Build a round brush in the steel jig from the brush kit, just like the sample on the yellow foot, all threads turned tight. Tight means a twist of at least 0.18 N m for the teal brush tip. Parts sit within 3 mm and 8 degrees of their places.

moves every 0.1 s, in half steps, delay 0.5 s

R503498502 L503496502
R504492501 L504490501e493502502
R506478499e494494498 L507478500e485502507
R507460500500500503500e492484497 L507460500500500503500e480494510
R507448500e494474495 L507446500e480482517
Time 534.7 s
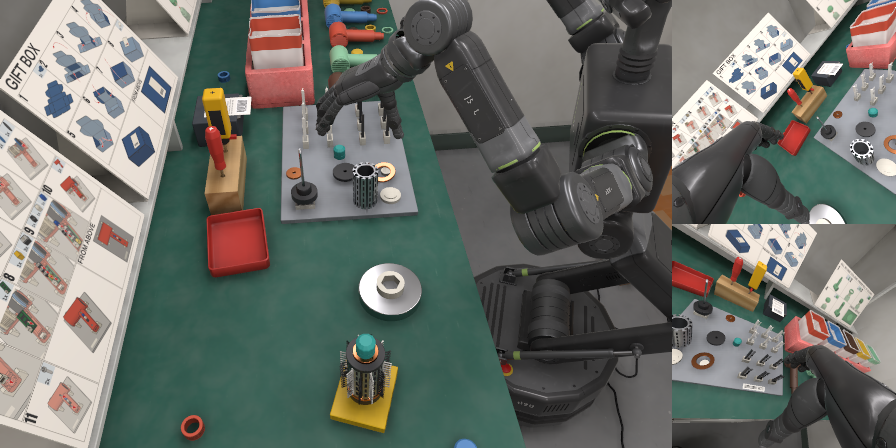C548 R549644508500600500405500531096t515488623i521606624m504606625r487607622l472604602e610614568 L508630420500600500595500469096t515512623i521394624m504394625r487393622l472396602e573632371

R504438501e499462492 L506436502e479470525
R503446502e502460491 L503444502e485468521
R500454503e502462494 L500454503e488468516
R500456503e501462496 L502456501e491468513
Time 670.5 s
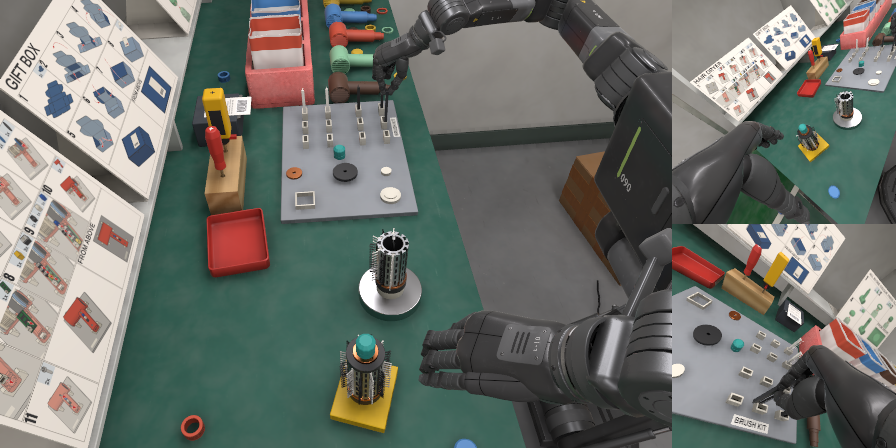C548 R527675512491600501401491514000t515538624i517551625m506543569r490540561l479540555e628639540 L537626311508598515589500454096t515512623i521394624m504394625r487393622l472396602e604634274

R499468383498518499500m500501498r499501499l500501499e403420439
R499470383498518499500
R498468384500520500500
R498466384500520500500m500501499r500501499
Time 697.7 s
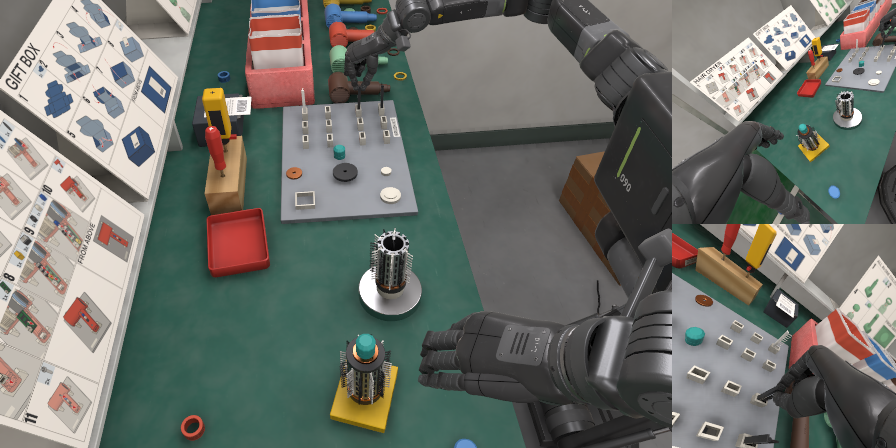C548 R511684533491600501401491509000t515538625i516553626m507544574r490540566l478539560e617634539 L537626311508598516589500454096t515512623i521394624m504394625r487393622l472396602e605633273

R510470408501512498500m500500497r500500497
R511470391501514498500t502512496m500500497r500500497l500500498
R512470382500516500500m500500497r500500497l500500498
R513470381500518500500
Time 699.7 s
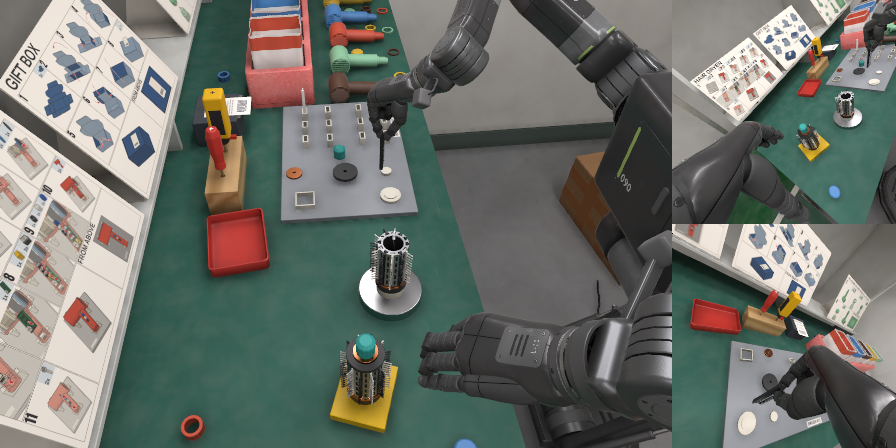C548 R520656447492600505414491550000t515539624i517551625m507545563r490543556l478542550e578601504 L537626310508598516589500454096t515512623i521394624m504394625r487393622l472396602e605633273

R512474402500514500500e503474385
R511478421499512502500
R508486446499508502500
R505494469
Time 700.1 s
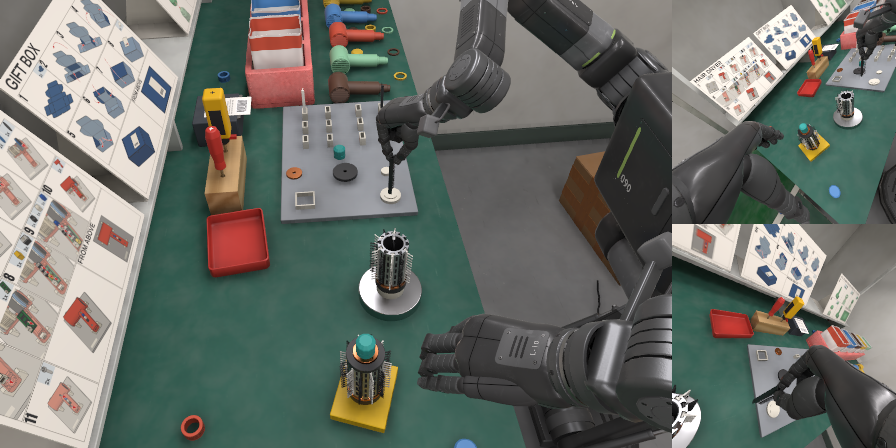C548 R523650421494600506421491561000t515539624i517551625m507545563r490543556l478542550e569593475 L537626310508598516589500454096t515512623i521394624m504394625r487393622l472396602e605633273

R504498488500502500500
R502502497
R503506500
R503508500
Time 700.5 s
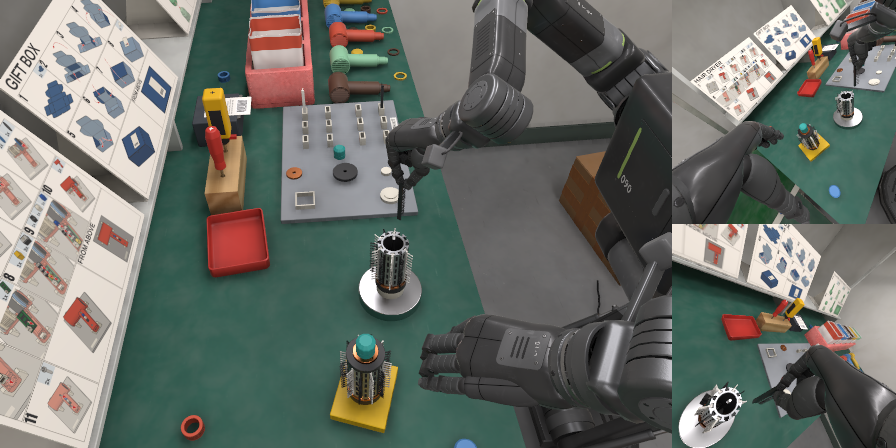C548 R525646403494600507427491568000t515539624i517551625m507545563r490543556l478542550e569589459 L537626310508598516589500454096t515512623i521394624m504394625r487393622l472396602e605633273

R502506501
hold
hold
R503498502
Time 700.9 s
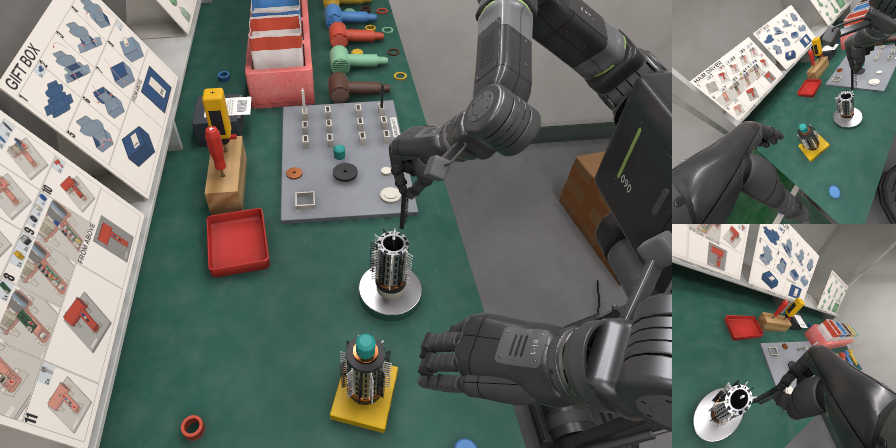C548 R525646399494600507428491569000t515539624i517551625m507545563r490543556l478542550e569590454 L537626310508598516589500454096t515512623i521394624m504394625r487393622l472396602e605633273

hold
hold
hold
hold
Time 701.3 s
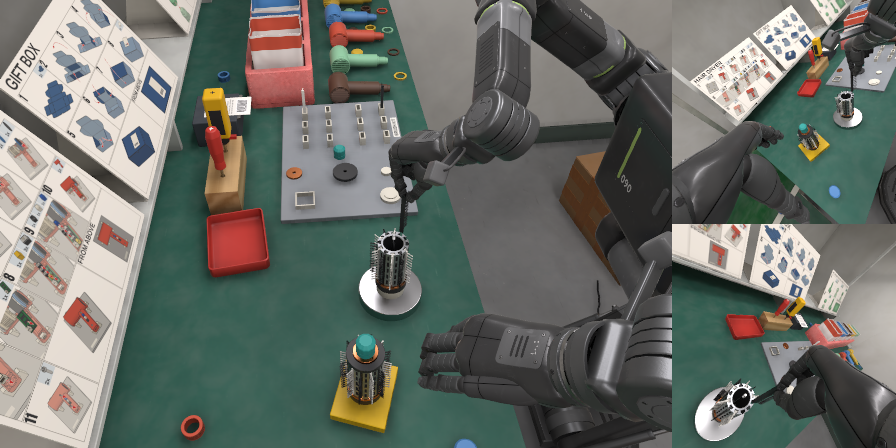C548 R525647399494600507428491569000t515539624i517551625m507545563r490543556l478542550e569590453 L537626310508598516589500454096t515512623i521394624m504394625r487393622l472396602e605633273

R504498505
hold
R504498505
hold
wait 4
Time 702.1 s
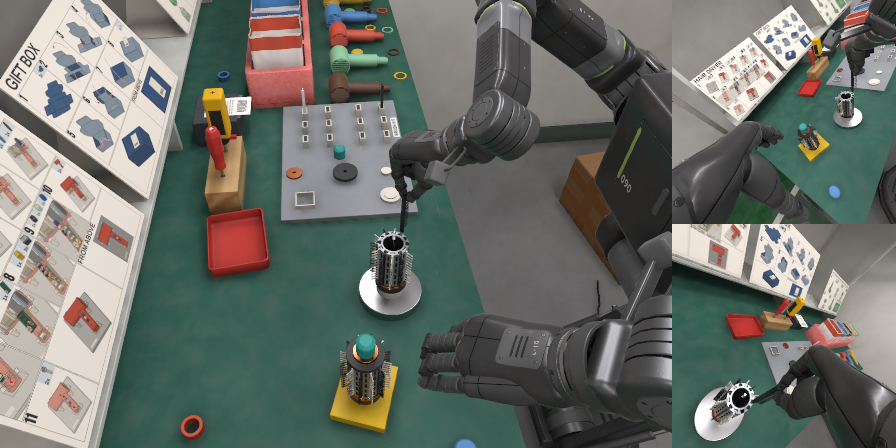C548 R525647399494600507428491569000t515539624i517551625m507545563r490543556l478542550e569590454 L537626310508598516589500454096t515512623i521394624m504394625r487393622l472396602e605633273

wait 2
R502502504
R501506506500502503500t503513496i502489496
R501508506
R500508503
R502508501
R503508502
R503508502
R502508504
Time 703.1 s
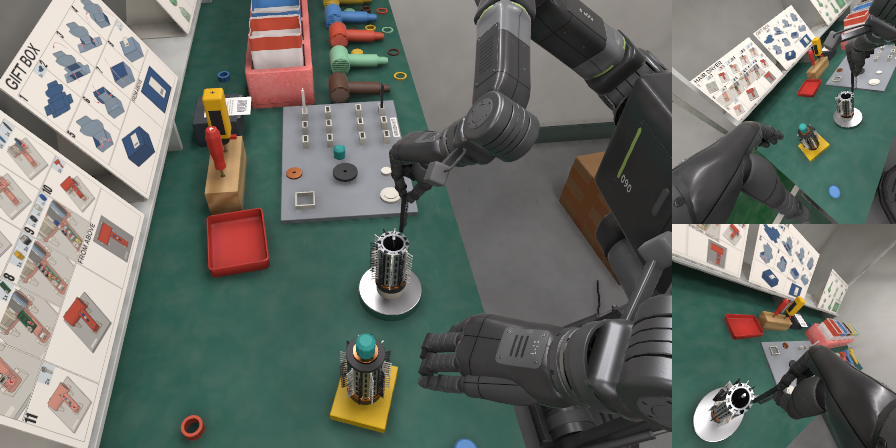C548 R525648399493600507429490570000t515539624i517552625m507545563r490543556l478542550e569590454 L537626310508598516589500454096t515512623i521394624m504394625r487393622l472396602e605633273

hold
hold
hold
R502522501500484500500
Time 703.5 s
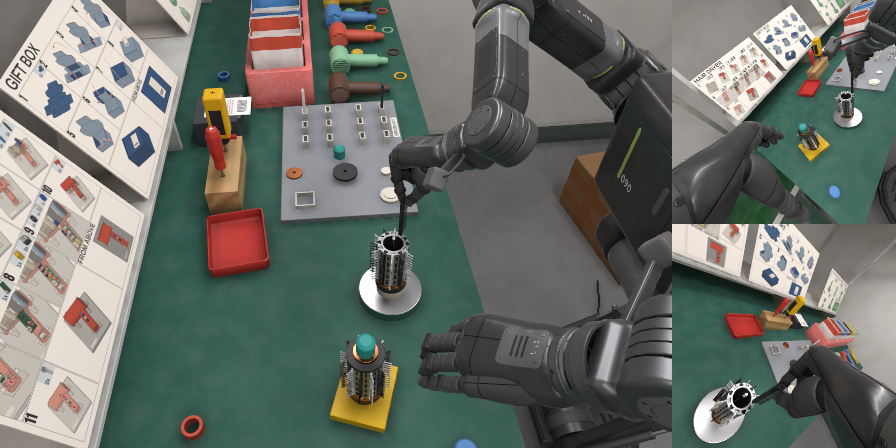C548 R525650399493600507429490570000t516539624i517552626m507545563r490543556l478542550e568591453 L537626310508598516589500454096t515512623i521394624m504394625r487393622l472396602e605633273

R500546503500468500500
R499562504498460499500
R499560504498460499500
R500550503500460500500
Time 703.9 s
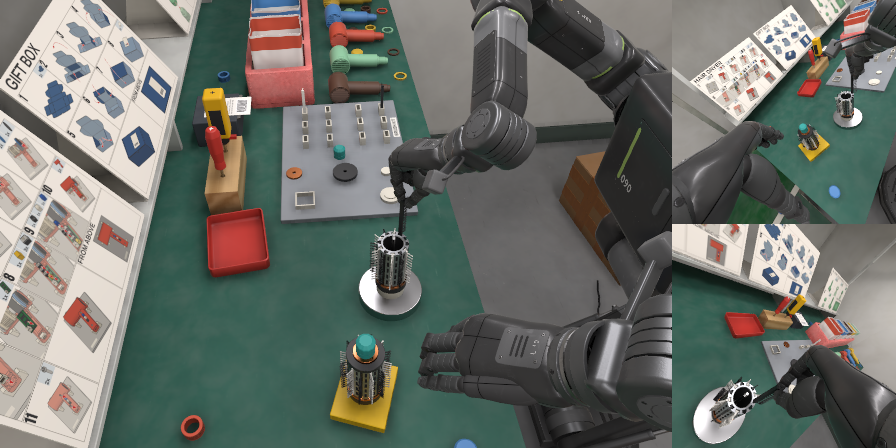C548 R525651399493600507429490570000t516539624i517552626m507545563r490543556l478542550e568592454 L537626310508598516589500454096t515512623i521394624m504394625r487393622l472396602e605633273

R502540504499458502500
R499522504499458502500
R495512506500460500500
R491502508500460500500
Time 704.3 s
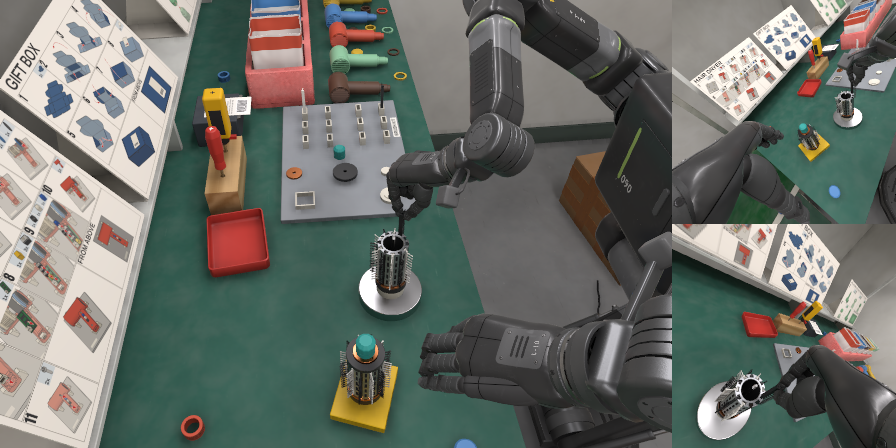C548 R525660399492600505416491554000t516539624i517552626m507545563r490543556l478542550e566594458 L537626310508598516589500454096t515512623i521394624m504394625r487393622l472396602e605633273

R491502508498460499500
R490500507498458499500
R489498504500460500500e506508542
R489498504499460502500t501511496i502487495e508508540
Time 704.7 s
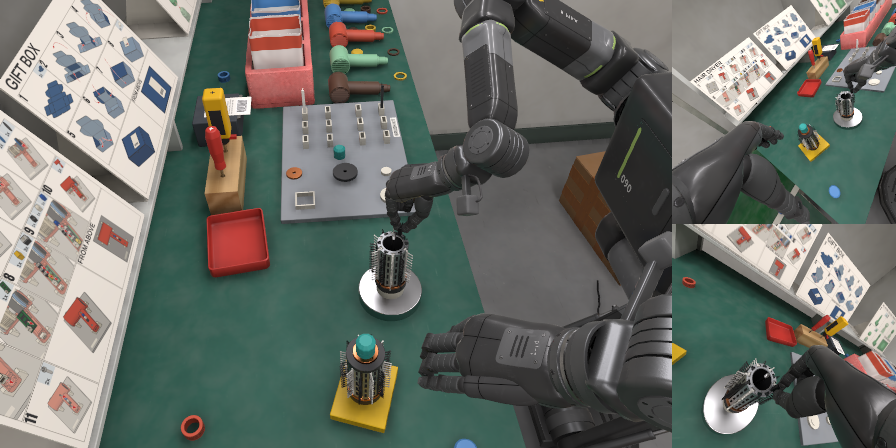C548 R524667399491600503405490528000t516539624i517552626m507545563r490543556l478542550e564598465 L537626310508598516589500454096t515512623i521394624m504394625r487393622l472396602e605633273

R490498503499462502500t500509497i501490496
R495494504500474500500t500503499i501497499
Rt500499500i500501500
R502492501i500501500
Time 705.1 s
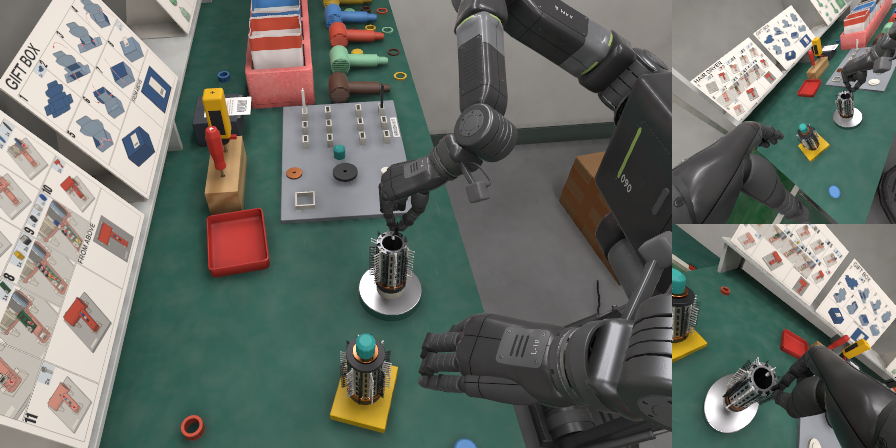C548 R522668400491600500400491501000t517539624i517552626m507545563r490543556l478542550e564600475 L537626310508598516589500454096t515512623i521394624m504394625r487393622l472396602e605633273

Rt500498500i500502500
Rt500498500i500502500
R502498504t500494500i499507500m500500502r500499501l500499501
Rt500494500i499508500m500499505r500499502l500499503
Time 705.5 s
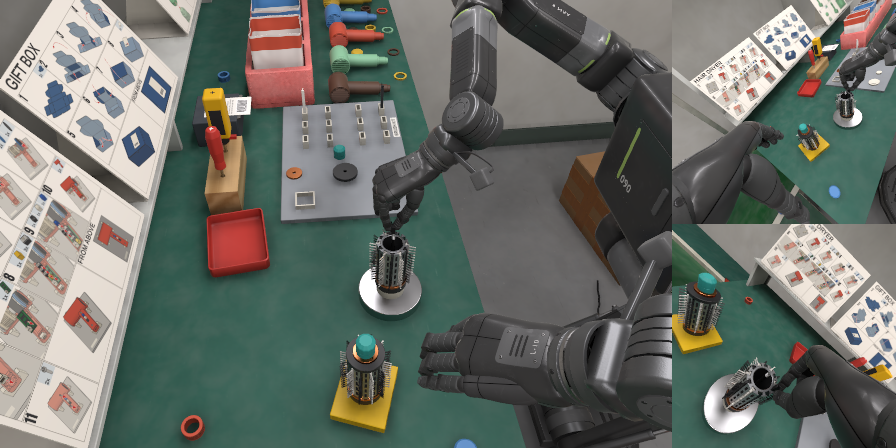C548 R520668401491600499403491479000t516538624i517553626m507545563r490543556l478542550e566602482 L537626310508598516589500454096t515512623i521394624m504394625r487393622l472396602e605633273

Rt499496500m500499503r500498506l501498506
Rt499499500m500498505r500499504l500500504
R502496501m500498504r500497504l500500502
R503482502m500498504r500498503l500500502
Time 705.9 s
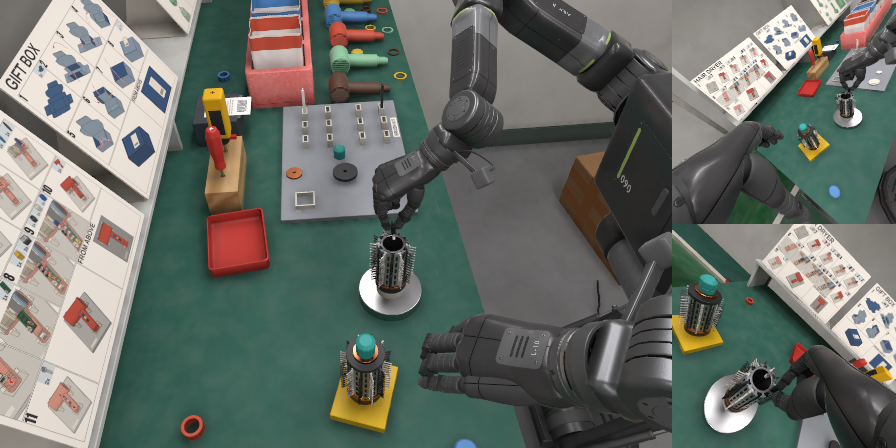C548 R520667400491600498403491480000t516536624i517555626m507545563r490543556l478542550e566601482 L537626310508598516589500454096t515512623i521394624m504394625r487393622l472396602e605633273

R501468506m500500502r500499503
R493464530499502502500m499501502
R483476557500504500500r500501502l500500502
R476492587498506499500m500501502
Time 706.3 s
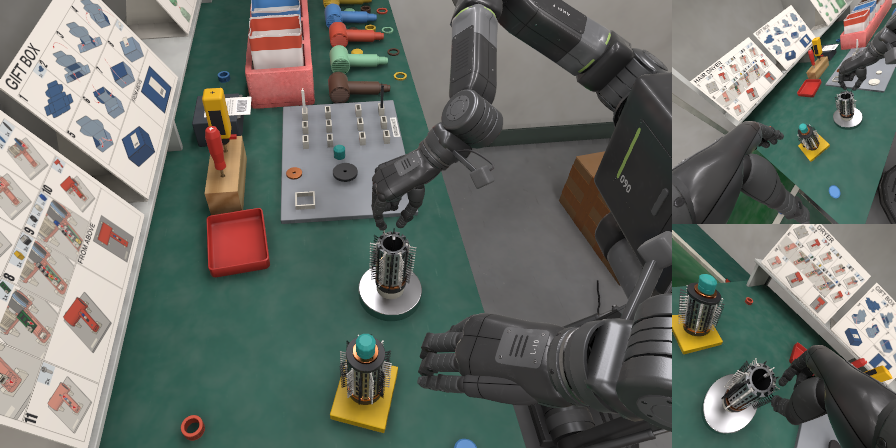C548 R520667401491600498403491480007t516531624i516562626m507543569r490541561l478540556e566601482 L537626310508598516589500454096t515512623i521394624m504394625r487393622l472396602e605633273

R469502603498506499500
R467506610500506500500l501499501
R465508611500506500500r500500501e535520570
R468508611500508500500
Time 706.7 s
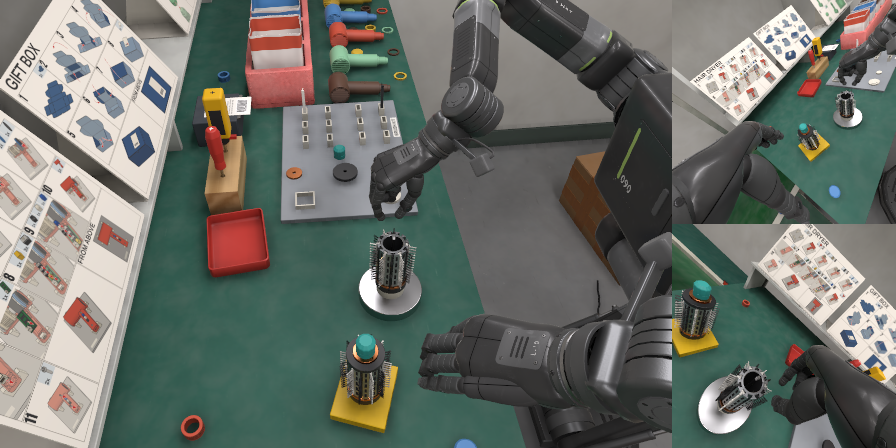C548 R519662403490600498402490481007t515531624i516563626m506542572r490539564l478540557e567600484 L537626310508598516589500454096t515512623i521394624m504394625r487393622l472396602e605633273

R468506611500508500500
R467506610500506500500
R465508611500506500500
R466510614502508501500
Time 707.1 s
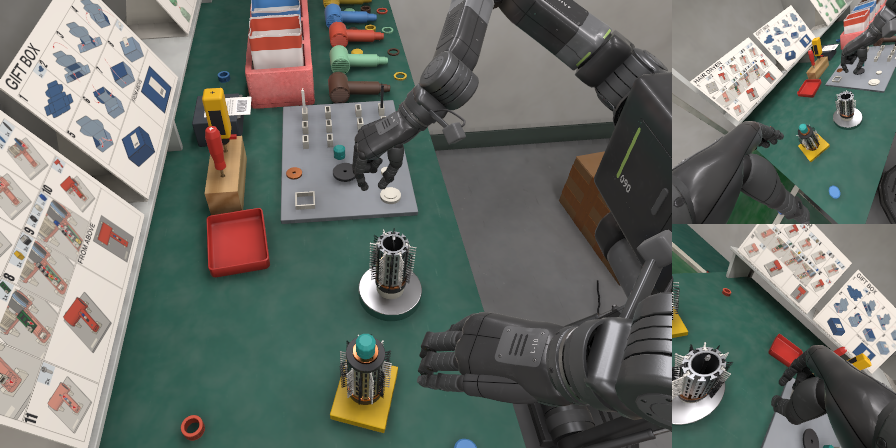C548 R512663426491600498402491485007t515531624i516563626m507543574r490540566l479539559e574605502 L537626311508598516589500454096t515512623i521394624m504394625r487393622l472396602e605633273

R466508614502508501500e533522539
R465508611500508500500e531522535
R465506611500506500500e527520530
R467508610500506500500e521524525
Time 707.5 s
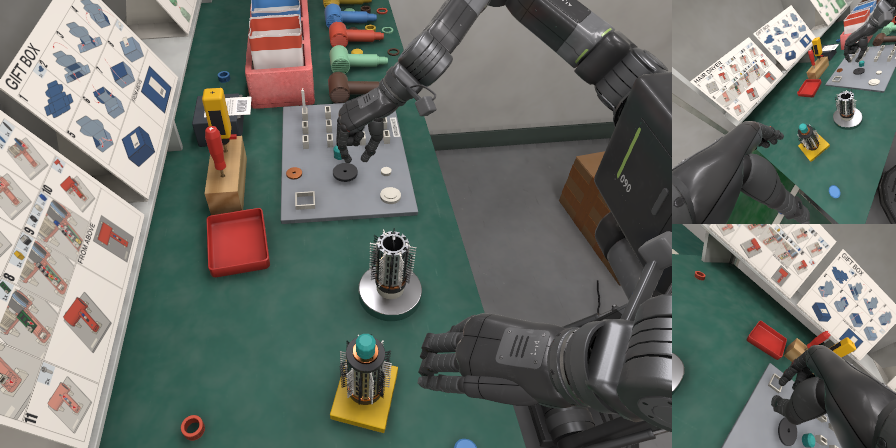C548 R506664444491600498401491489007t515531624i516563626m507543574r490540566l479539560e580609511 L537626310508598516589500454096t515512623i521394624m504394625r487393622l472396602e605633273

R467508610500508500500e517522520
R467508610500508500500e514518515
R467508610502508501500
R465506611502508501500
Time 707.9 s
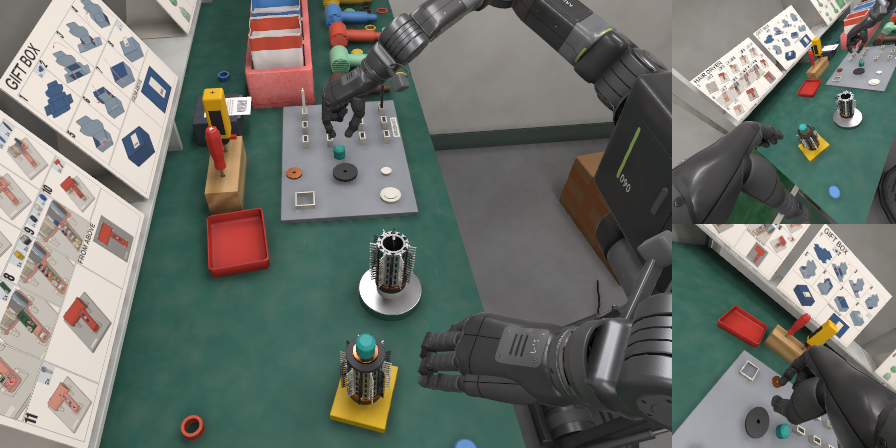C548 R498666467491600499401491494007t515531624i516563626m507543574r490540566l479539560e586614520 L537626310508598516589500454096t515512623i521394624m504394625r487393622l472396602e605633273

R465506611502508501500
R465506608500506500500
R467506605500506500500
R475506581500506500500
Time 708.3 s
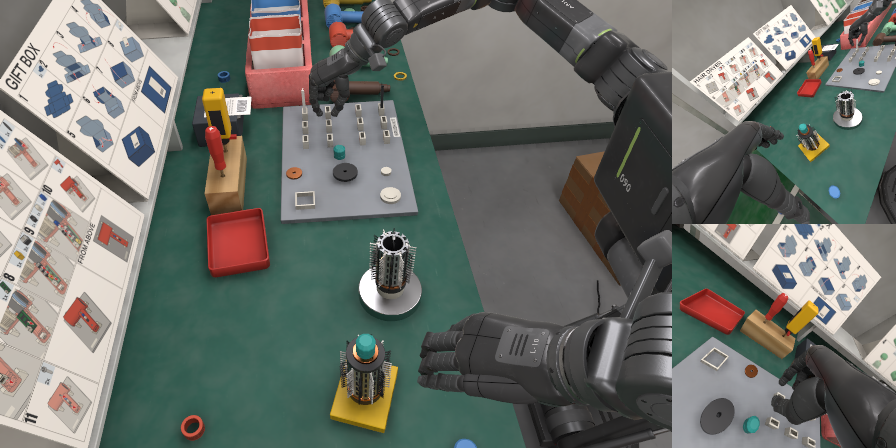C548 R491668488492600499400492499007t515531624i516563626m507543574r490540566l479539560e590618524 L537626311508598516589500454096t515512623i521394624m504394625r487393622l472396602e605633273

R485502554
R491502536500502503500
R491500533500502503500
R491500528502502501500
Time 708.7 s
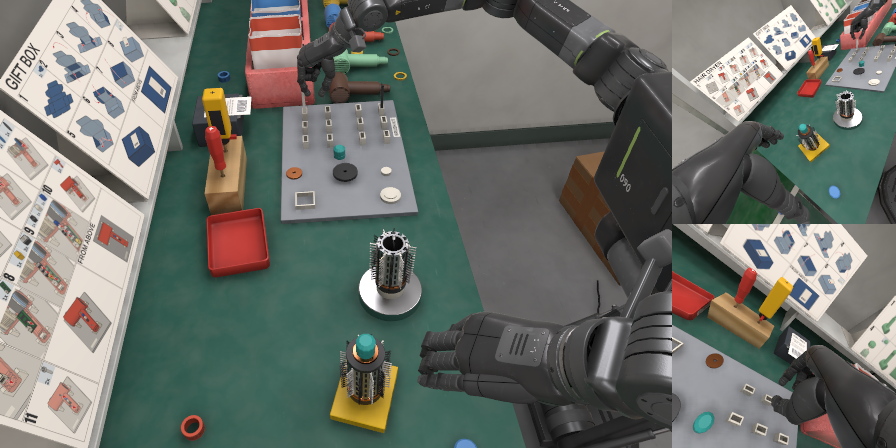C548 R484670510492600500400492504007t515531624i516563626m507543574r490540566l479539560e589622525 L537626311508598516589500454096t515512623i521394624m504394625r487393622l472396602e605633273

R493498520502502501500e490534500
R497498510e495540504
R503500510500502500500
hold
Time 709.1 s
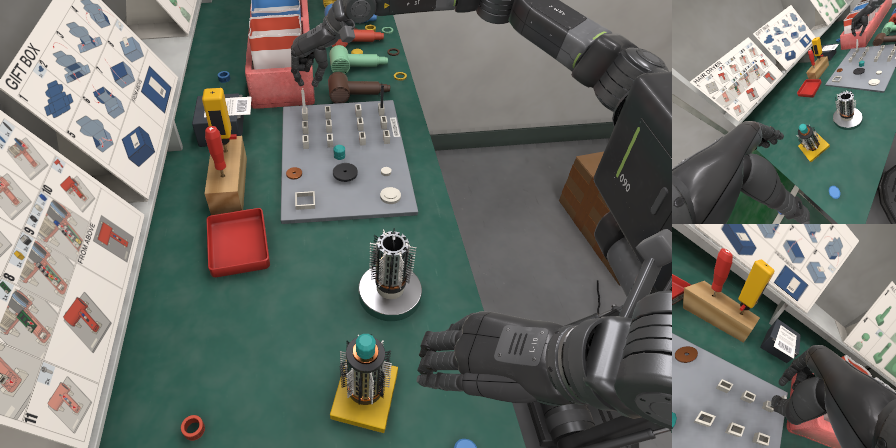C548 R480671521492600500401492506007t515531624i516563626m507543574r490540566l479539560e587624524 L537626311508598516589500454096t515512623i521394624m504394625r487393622l472396602e605633273

hold
hold
hold
R501498498
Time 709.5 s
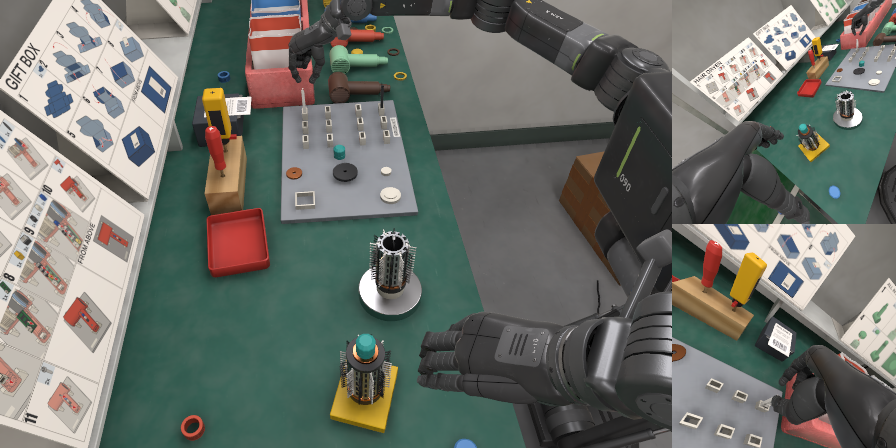C548 R479672525491600500401491507007t515531624i516563626m507543574r490540566l479539560e585629523 L537626311508598516589500454096t515512623i521394624m504394625r487393622l472396602e605633273

R502498497
R502498497
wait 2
R504498501
R510498503500502500500 L499498502 B501498503
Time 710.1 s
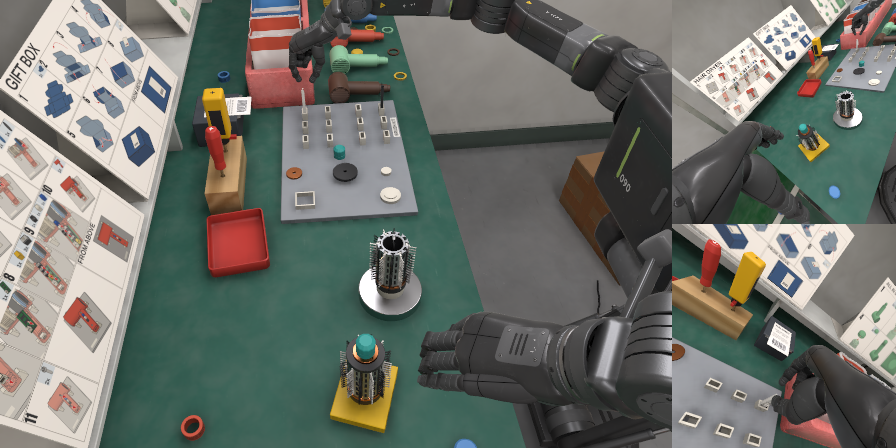C548 R479672525491600500401491507007t515531624i516563626m507543574r490540566l479539560e585630523 L537626311508598516589500454096t515512623i521394624m504394625r487393622l472396602e605633273

R521498508500504500500 L493498502500504500500 B501495508
R529498514500506500500 L491498506499506502500 B502493513
R536498522500506500500 L488496509499508502500 B503491516
R542498524500508500500 L486496509500508500500 B503489518
R545498523500508500500 L482498507500508500500 B503488520
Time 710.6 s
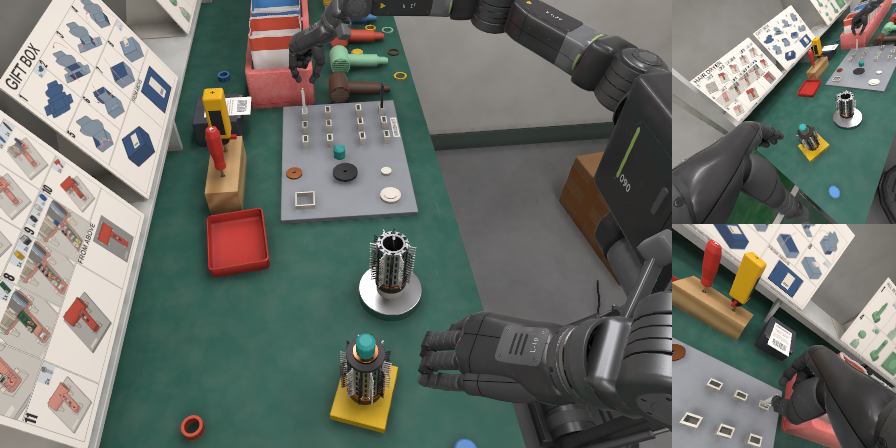C548 R479672524491600500401491507007t515531624i516563626m507543574r490540566l479539560e585630523 L537626311508598516589500454096t515512623i521394624m504394625r487393622l472396602e605633273

R548498523500508500500 L484498508500508500500 B504488521
R545496520500508500500 L485498507500508500500 B504489519
R540498517500508500500 L485498504500508500500 B503490517
R532498514500506500500 L488500503 B502491514
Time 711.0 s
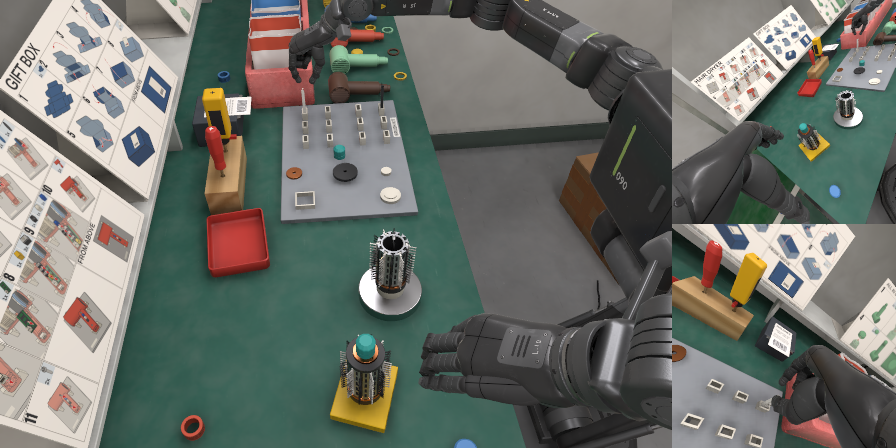C548 R479672524491600501401491507007t515531624i516563626m507543574r490540566l479539560e585630528 L537626310508599515589500454096t515512623i521394624m504394625r487393622l472396602e606633276

R526496509500504500500 L494498501502504501500 B502494510
R516496505 B501497505
hold
L502500494
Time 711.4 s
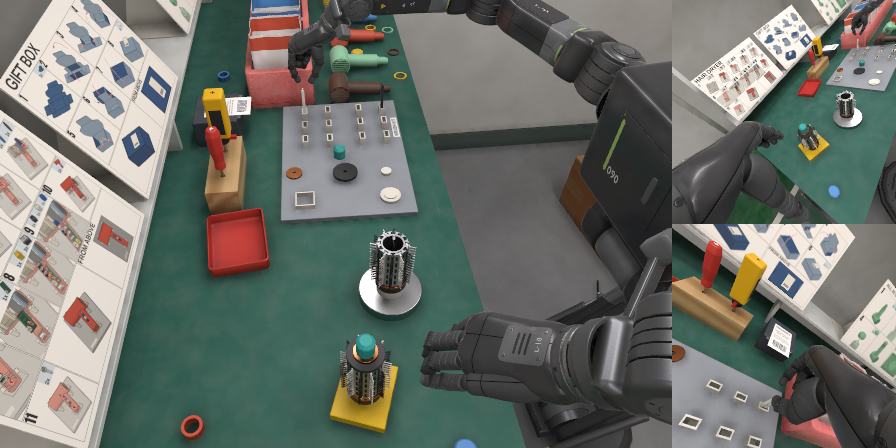C548 R478672524491600501401491507007t515531624i516563626m507543574r490540566l479539560e584631536 L537626311509598515589500454096t515512623i521394624m504394625r487393622l472396602e608632282

hold
hold
R502498501
hold
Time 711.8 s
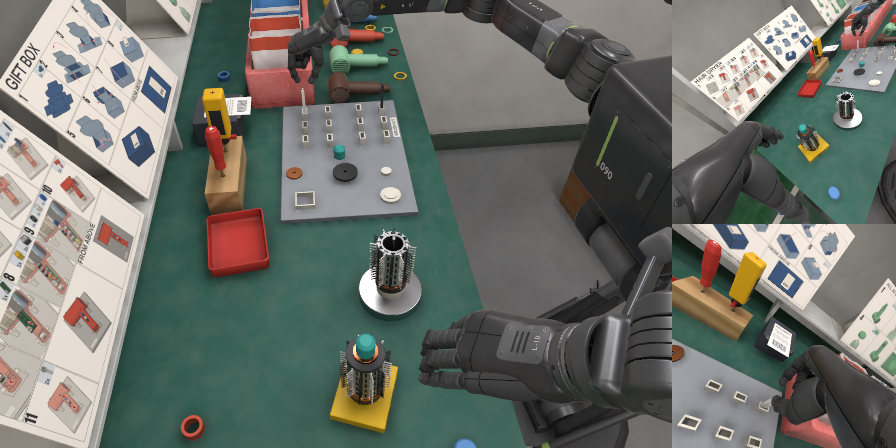C548 R478672524491600501401491507007t515531624i516563626m507543574r490540566l479539560e584632539 L537626311508598516589500454096t515512623i521394624m504394625r487393622l472396602e608632284

hold
hold
R499502512
R495510524500502500500
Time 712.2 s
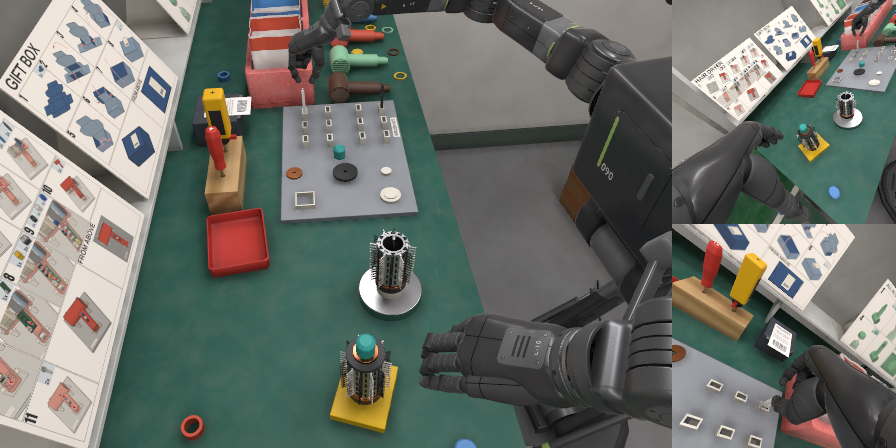C548 R478672524491600501401491507007t515531624i516563626m507543574r490540566l479539560e584632539 L537626310508598516589500454096t515512623i521394624m504394625r487393622l472396602e608632284

R491518533
R490522537500504500500
R493524530
R497522518
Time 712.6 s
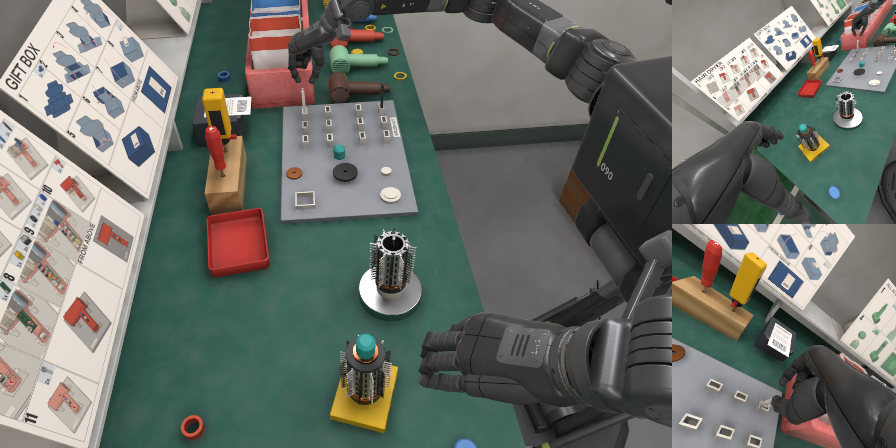C548 R478672524491600501401491507007t515531624i516563626m507543574r490540566l479539560e584632539 L537626310508598516589500454096t515512623i521394624m504394625r487393622l472396602e608632284

R501514506
hold
hold
hold
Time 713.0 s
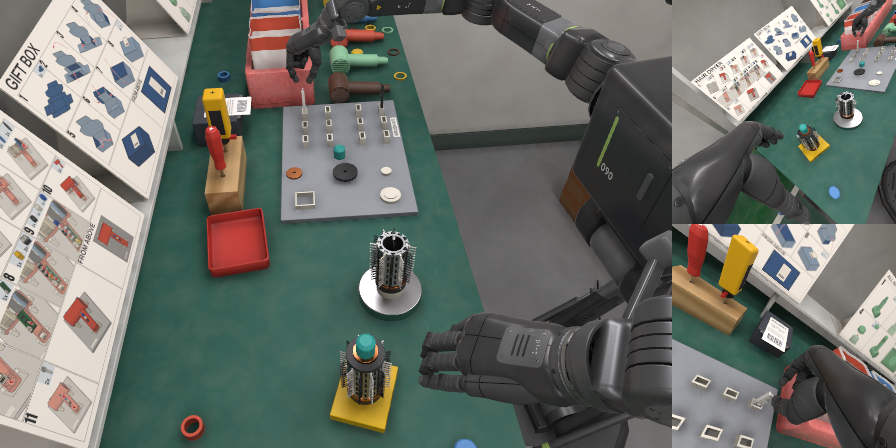C548 R476676531491600501401491509007t515531624i516563626m507543574r490540566l479539560e583633538 L537626310508598516589500454096t515512623i521394624m504394625r487393622l472396602e608632284

R503508500
R503518500t500503500i500496500
R503526500t499505500i500494500
R503522500t500505500i501494500
R503514500t500504500i501493500
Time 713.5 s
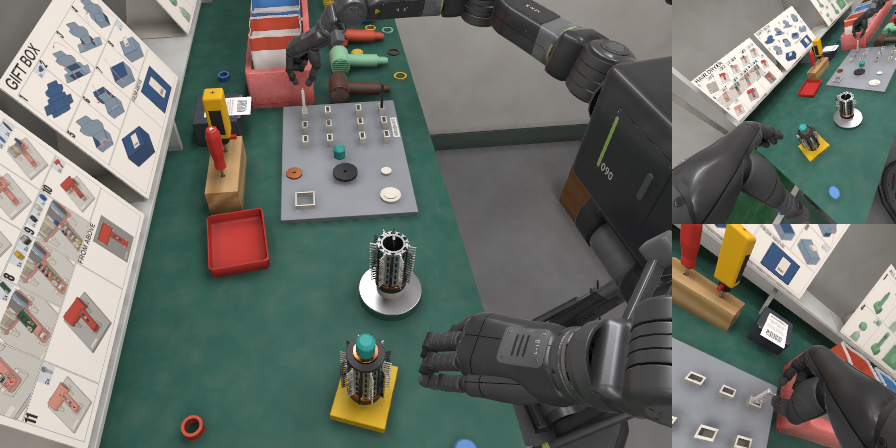C548 R476679532491600501401491509007t515531624i516563626m507543574r490540566l479539560e582634538 L537626310508598516589500454096t515512623i521394624m504394625r487393622l472396602e608632284

Rt500504500i501494500
Rt500504500i501494499
Rt500505500i500496499
Rt501504498i501494498r500500499
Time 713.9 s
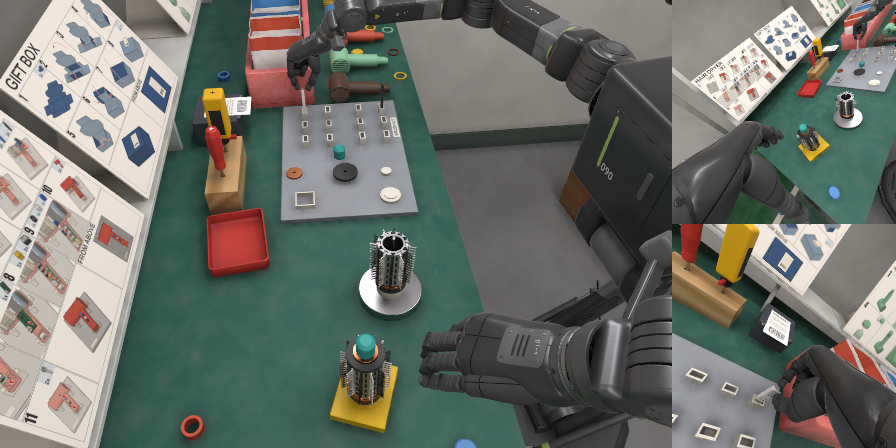C548 R476683532491600501401491509000t515535624i516558626m507543574r490540566l479539560e582635538 L537626310508598516589500454096t515512623i521394624m504394625r487393622l472396602e608632284

R501490498t501508496i502489496m500500498r500500498l500501498
R500478500t501512495i502485494m500500497r500500497l501500497
R502466497i502487495m500500497r500500497l501500497
R506460489m500500497r500500497l501500497
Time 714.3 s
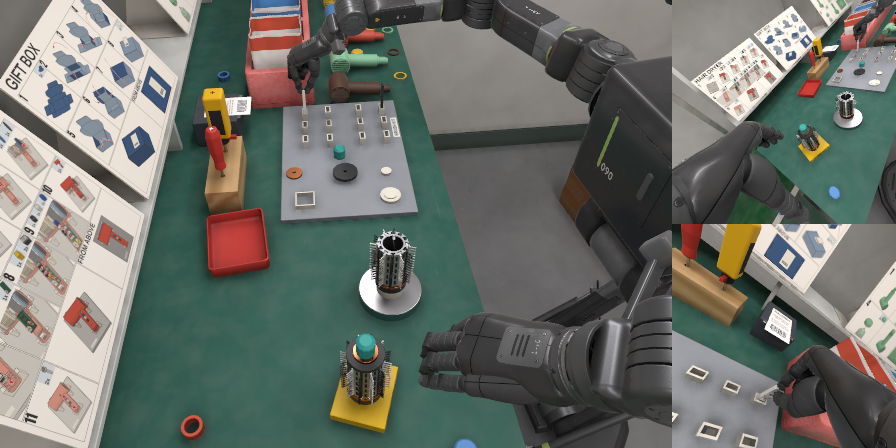C548 R476684532491600501401491509000t515538625i517553626m507543574r490540566l479539560e582635538 L537626310508598516589500454096t515512623i521394624m504394625r487393622l472396602e608632284

R513462472501502498500t502513496m500500497r500500497
R522466447501508498500m500500497r500500497l500500498
R532472419500512500500m500500497r500500497l500500498
R538472401500514500500
